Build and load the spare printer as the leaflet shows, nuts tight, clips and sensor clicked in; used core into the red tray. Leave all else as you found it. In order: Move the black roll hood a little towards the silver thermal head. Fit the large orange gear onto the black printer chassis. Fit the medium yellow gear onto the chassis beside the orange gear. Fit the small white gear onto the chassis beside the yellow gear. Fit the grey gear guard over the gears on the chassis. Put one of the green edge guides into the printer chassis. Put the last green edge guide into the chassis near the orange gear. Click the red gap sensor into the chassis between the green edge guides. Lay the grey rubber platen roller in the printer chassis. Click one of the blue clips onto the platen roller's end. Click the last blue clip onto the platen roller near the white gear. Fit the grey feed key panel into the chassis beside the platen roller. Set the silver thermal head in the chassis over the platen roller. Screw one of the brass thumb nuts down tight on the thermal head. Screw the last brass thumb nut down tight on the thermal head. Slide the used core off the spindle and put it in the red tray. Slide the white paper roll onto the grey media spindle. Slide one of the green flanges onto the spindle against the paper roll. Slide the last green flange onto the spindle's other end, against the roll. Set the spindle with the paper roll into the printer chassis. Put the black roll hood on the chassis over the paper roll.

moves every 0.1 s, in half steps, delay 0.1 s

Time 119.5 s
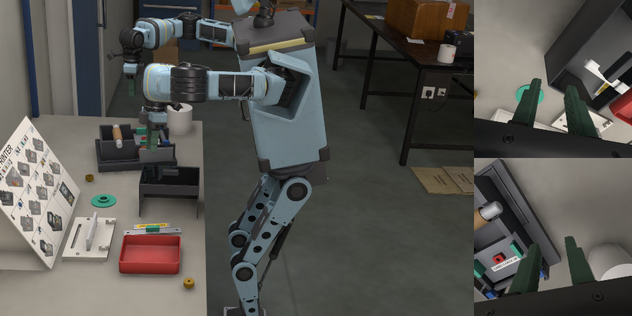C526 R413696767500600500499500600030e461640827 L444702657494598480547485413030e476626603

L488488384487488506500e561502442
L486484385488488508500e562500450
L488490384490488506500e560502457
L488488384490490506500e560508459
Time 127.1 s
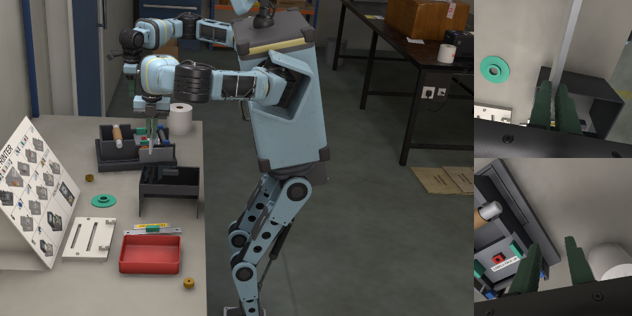C526 R413697767500600501499499600030e461640827 L445694670500600500600500503007e477623603

L540500608e448490581
L540500608500502500500e450490590
L540500608e456492593
L541502607e461494599
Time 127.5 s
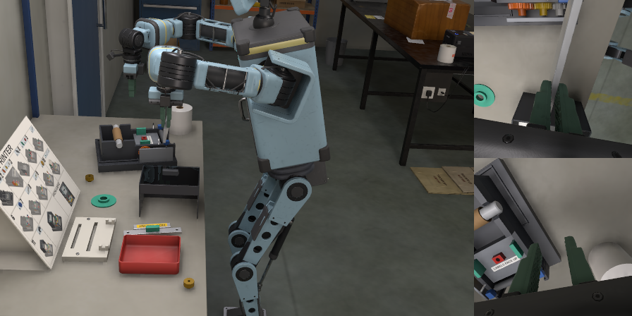C526 R413697767500600501499499600030e461640827 L455694697500600499600500502007e464621626

L540500608e468496601
L536498601e477498599
L533498588501502502500e486498588
L523500561e492500562
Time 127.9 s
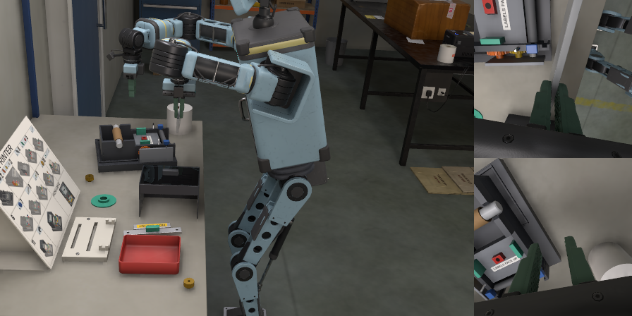C526 R413697767500600501499499600030e461640827 L462694717500600499600500502007e459620643

L511500528e496502527
L501500504502500499500e500502506
hold
hold
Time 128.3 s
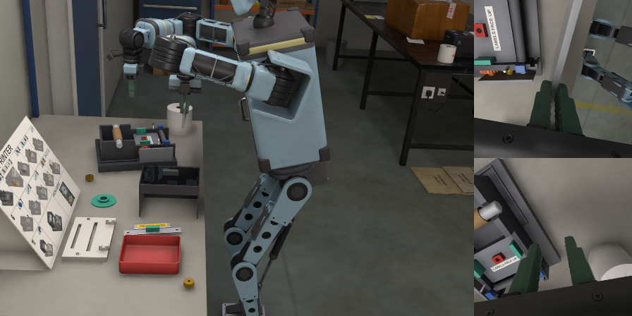C526 R413697767500600501499499600030e461640827 L465694725500600500600500501007e458620651

B501498503
B503493510
B505485520
B507478529
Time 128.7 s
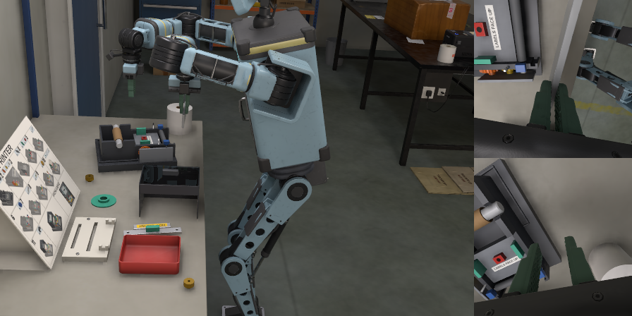C526 R412697767500600501498499600030e459640827 L465694725500600500600500502007e458620651

B509473537
B511469542
B511468544
B511469542
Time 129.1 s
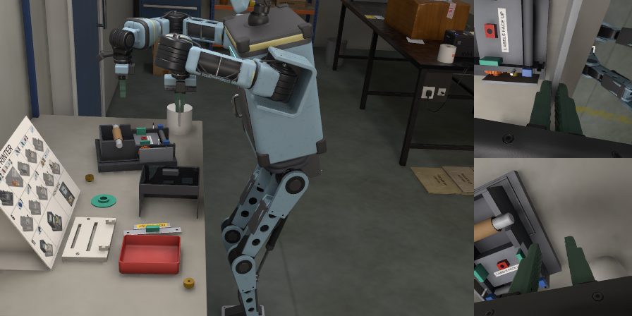C526 R404697764500600501488499599030e444640829 L460694728500600500599500513007e461620653

L500500500 B510472538
B508477532
B506484524
B503491513
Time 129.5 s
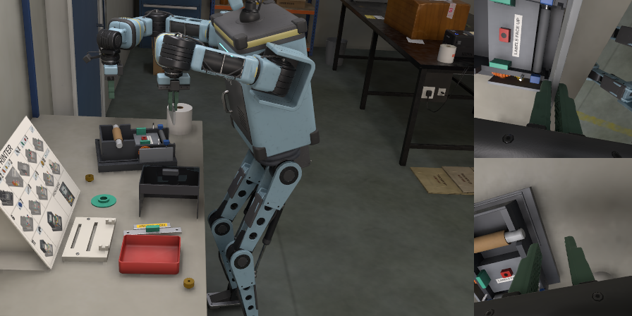C526 R394697760500600501476500597030e427640829 L454694730500600500597500524007e464620656

hold
hold
hold
hold
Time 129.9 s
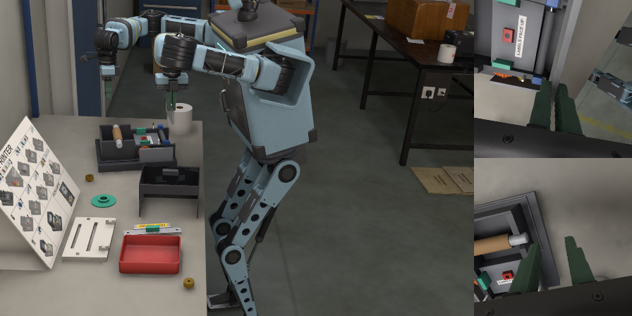C526 R392697758500600501474499597030e423640828 L453694730500600500596500526007e465620657

hold
hold
hold
hold
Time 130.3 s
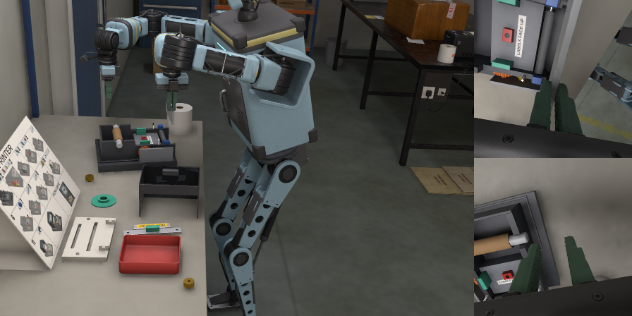C526 R392697758500600501474499597030e424640828 L453694730500600500596500526007e465620657

L500522500
L497544500
L498554501
L498554501
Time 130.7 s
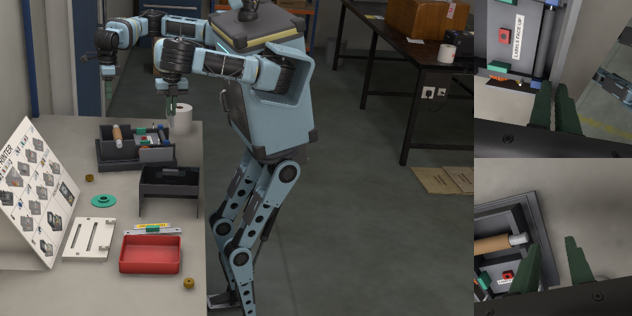C526 R392697758500600501474499597030e424640828 L453700730500600500596500526007e464623657

L500552500
L500542500
L500524500
hold
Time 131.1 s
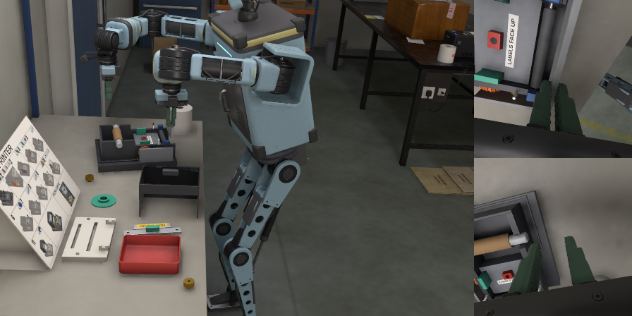C526 R392697758500600501474499597030e424640828 L453710730500600500596500526007e463630659

hold
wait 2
L502502499504498502500
L502504499508498503500e504498486
L500508500
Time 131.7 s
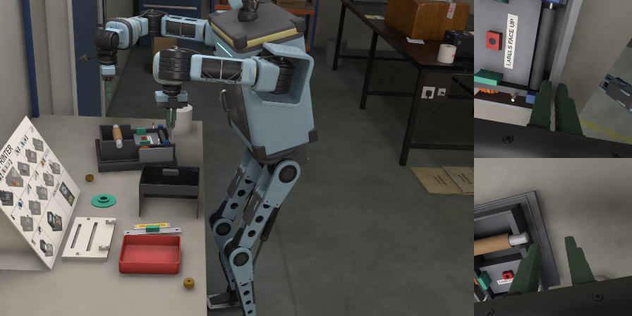C526 R392697758500600501474500597030e424640828 L453711730499600501596500527007e463630658

L500510500
L502508499
L500504497
L499504498497500500500
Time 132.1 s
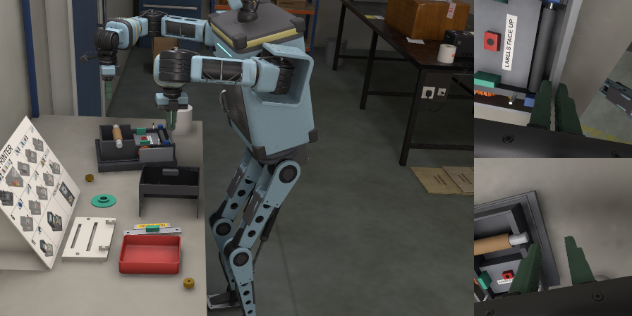C526 R392697758500600501474499597030e423640828 L453713730498600504596501527007e463631657

L498506501493500498500
hold
hold
L500500500
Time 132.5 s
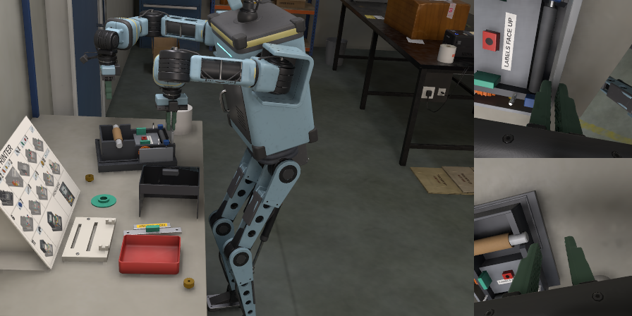C526 R392697758500600501474499597030e423640828 L453713730499600501596501527007e462631659

hold
L500502500
L500514500
L500526500
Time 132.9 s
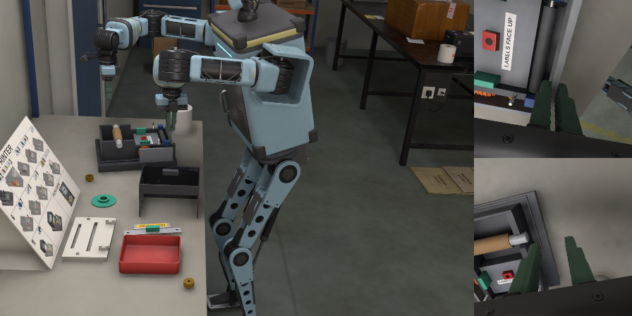C526 R392697758500600501474499597030e423640828 L453714730499600501596501527007e462631659

L500532500
L498532501
L498532501
L500530500
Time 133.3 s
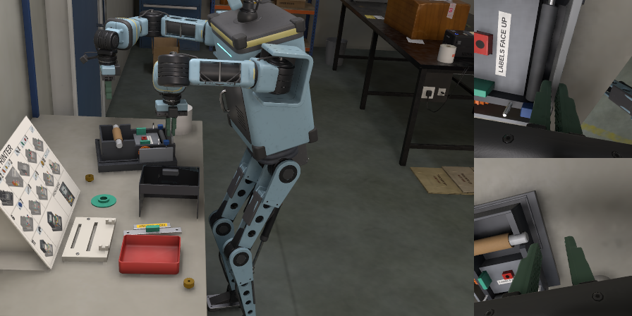C526 R392697758500600501474499597030e423640828 L453720730499600501596501527007e461635660

L500524500
L500518500
hold
hold
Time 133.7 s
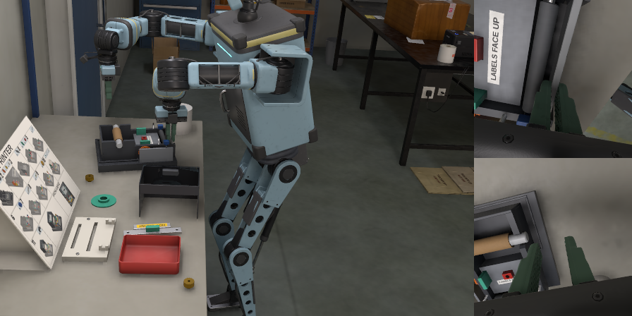C526 R392697758500600501474499597030e423640828 L453725730499600501596501527007e461639661

hold
L500504500500500500510
L500504500500500500506
hold
hold
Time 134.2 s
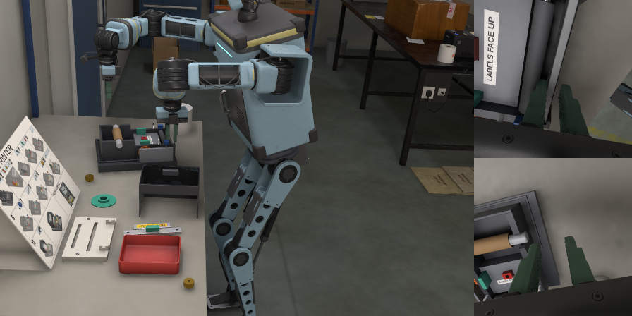C526 R392697758500600501474499597030e423640828 L454726731499600501596500527014e461639661

L497482500
L497452500e505464496
L498424494e508446488
L501408489e513440478
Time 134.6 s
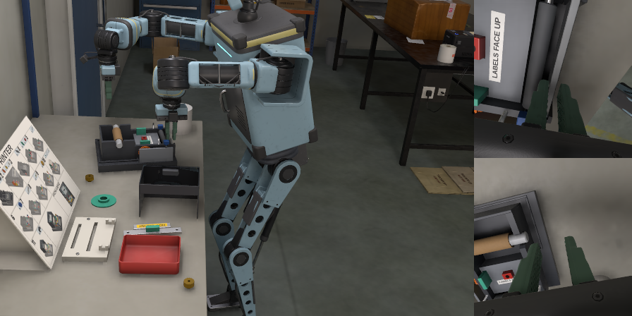C526 R392697758500600501474499597030e424640828 L453721731499600501596501527013e461636660

L501416465e522448458
L500432432e535456430
L500458405499502498500e547472410
L500478392e555486404
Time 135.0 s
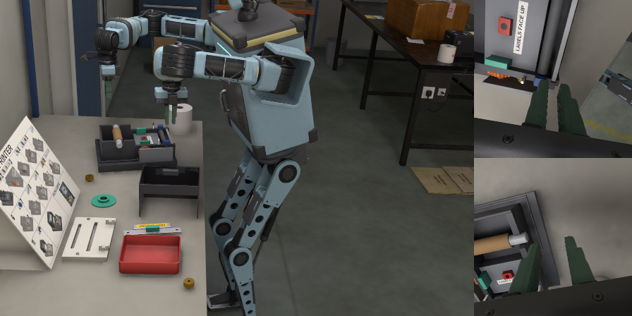C526 R392697758500600500474500597030e424640828 L453704723499600501596501527013e466625650

L501490387e563494404
L501500387e567500409
L499500388500502500500e573502416
L502502388e575506425
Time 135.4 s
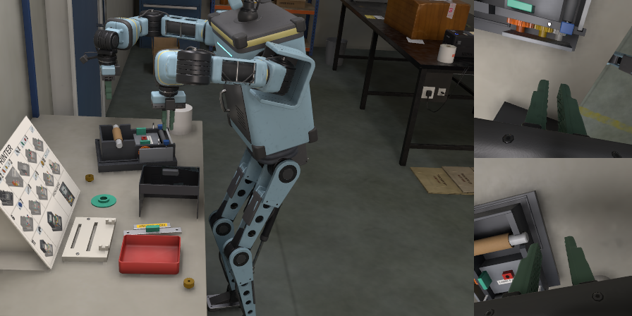C526 R392697758500600501474500597030e424640828 L453701699499600500596501526013e480623630

L501498387500502500500
L502502388
L499498388
L499500388e577506458
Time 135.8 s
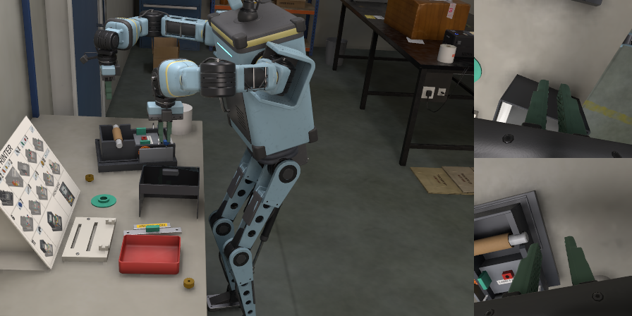C526 R392697758500600501474499597030e424640828 L453701674499600501597500525013e497625614

L499502388499502498500
L499500388
L502502388
L501500387498502501500
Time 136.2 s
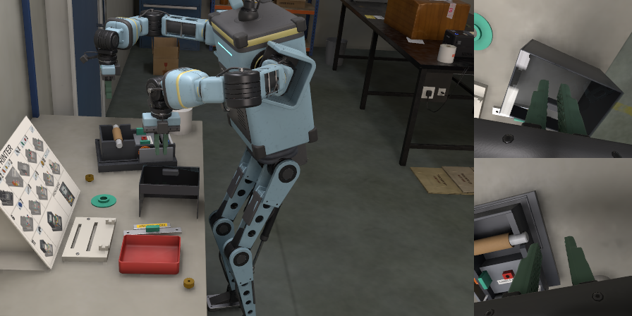C526 R392697758500600501474500597030e424640828 L453701649500600501597500524013e514628605

L499500388
L499502388e541508489
L500514392e530508492
L500532395500502500500e519514494
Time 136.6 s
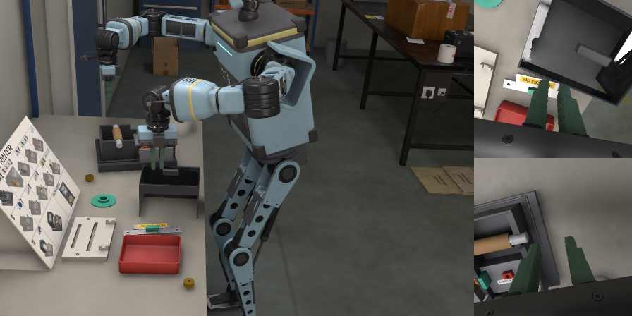C526 R392697758500600501474499597030e424640828 L454702622500600501597500523013e527631601

L499554406
L499578425
L498588449
L499586472
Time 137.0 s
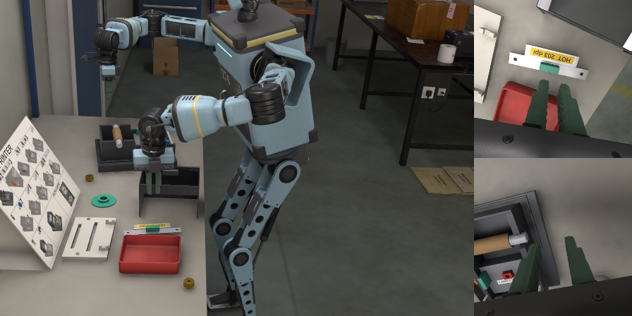C526 R392697758500600501474499597030e423640828 L454712605500600501598500522013e527635601

L500562487498502501500
L499528496
L499506498
hold
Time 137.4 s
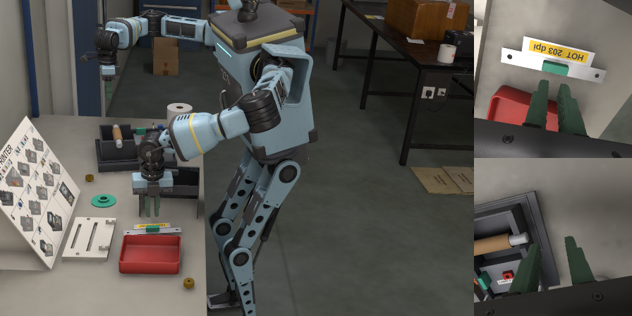C526 R392697758500600501474499597030e423640828 L454726600500600501598500521013e524640601

hold
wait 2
L500500503
hold
hold
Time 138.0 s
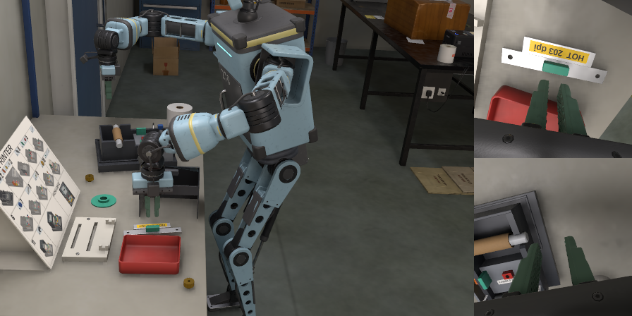C526 R392697758500600501474499597030e423640828 L454726601500600500598500521013e524640601

hold
L501514504499500498540e491498502
L501528507499500498540e487502503
L499532508500500500539e487508503
L501532507
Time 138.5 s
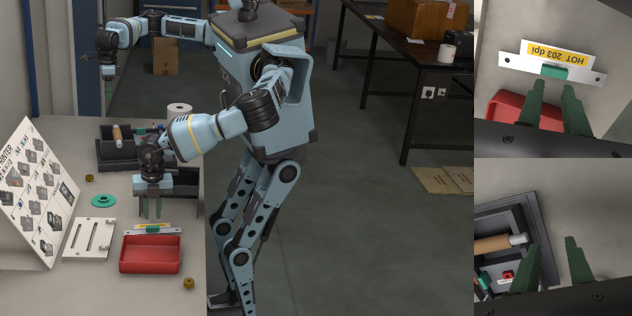C526 R392697758500600501474499597030e423640828 L454729601500600500598500521029e522640602

L500532506
L501532504
L500530503
L500526500
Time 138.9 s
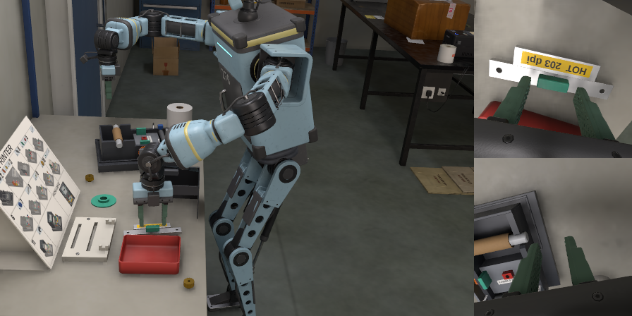C526 R392697758500600501474499597030e424640828 L454736603500600500598500521054e520643602

L500516500
L500506500
hold
hold
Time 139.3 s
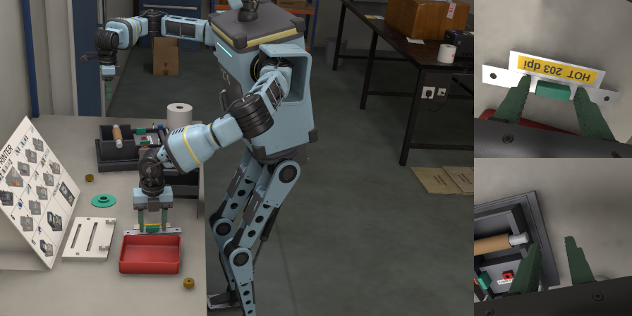C526 R392697758500600501474499597030e424640828 L454739603500600500598500521054e519645603

L500500500500500500460
L500500500500500500460
L500500500500500500460
L500500500500500500490
L500494500500500500490
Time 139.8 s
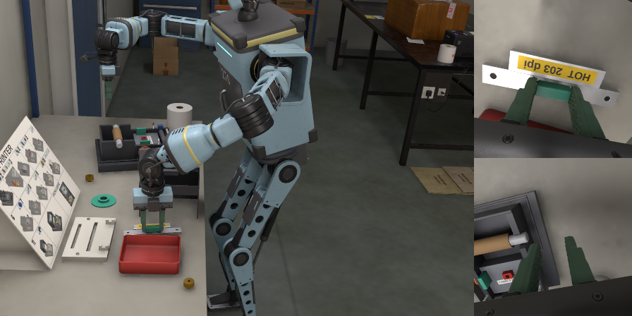C526 R392697758500600501474499597030e424640828 L454739603500600500598500521039e519645603

L500464500500500500490
L498426501500502500500
L498398507500506500500e526458494
L500386513499510498500e527456495
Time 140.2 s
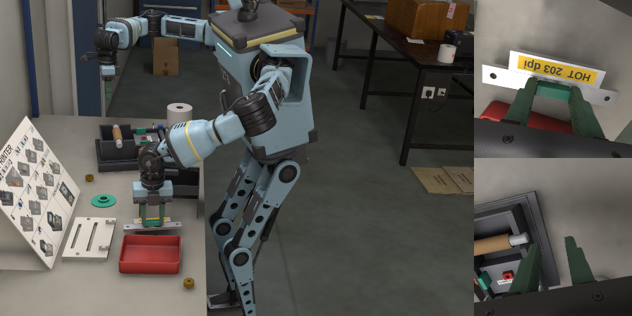C526 R392697758500600501474499597030e424640828 L453732603500600500598500520039e522642602

L498384523500514500500e521462497
L494390536502518499500e516464500
L491410563502524499500
L488436591500532500500
